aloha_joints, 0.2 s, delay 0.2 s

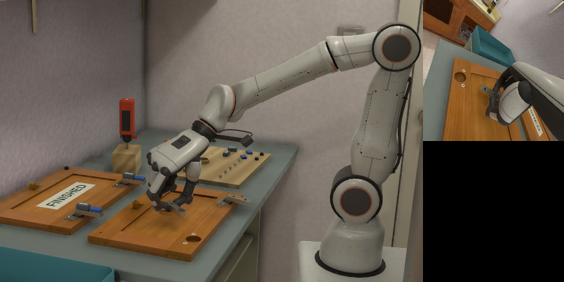R joints 8 -15 133 37 46 -101, 503 56 851, 16 -3 -99, 70 71 9, 3, tips 25 49 154, 26 83 156, 9 64 89, -14 61 80, -31 59 72. Torso joints 317. Camera 274 1383 1391, 10 -96 -26, -99 -11 3
[0.146, -0.258, 2.324, 0.654, 0.799, -1.768, 0.03, 0.025, 0.049, 0.154, 0.026, 0.083, 0.156, 0.009, 0.064, 0.089, -0.014, 0.061, 0.080, -0.031, 0.059, 0.072, 0.317]

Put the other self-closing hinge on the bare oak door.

[0.051, -0.294, 2.341, 0.586, 0.956, -1.968, 0.00, 0.026, 0.056, 0.151, 0.027, 0.075, 0.153, 0.009, 0.063, 0.089, -0.015, 0.061, 0.080, -0.030, 0.059, 0.072, 0.317]
